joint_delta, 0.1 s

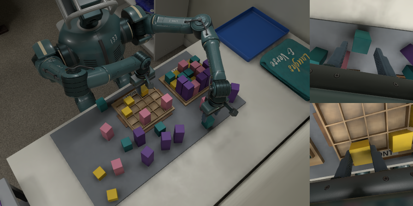R joints 117 -7 -103 104 -66 70 -83, 278 107 71, 0 0 -100, 11 -99 0, 37. L joints 112 36 -119 69 -67 82 -152, 569 276 93, 0 0 -100, 1 -100 0, 57. Torso joints 248. Base. Camera 900 -227 1075, -45 29 -85, 53 85 1

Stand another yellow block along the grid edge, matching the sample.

R494493489504486489510490 L487502498505493485503500 B500500500
